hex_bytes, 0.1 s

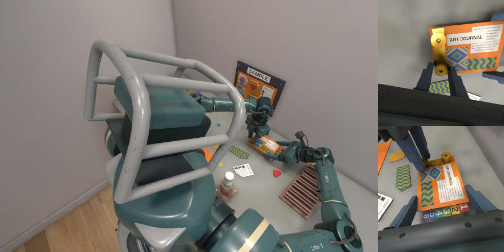R 369 738 516, -55 57 61, 75 1 66, 92. L 282 722 572, -1 100 -1, 39 0 -92, 30. Base. Camera 774, -3 73 68, 100 4 0

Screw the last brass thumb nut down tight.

8008008008008008003708018048077E47FF56EB94800800800
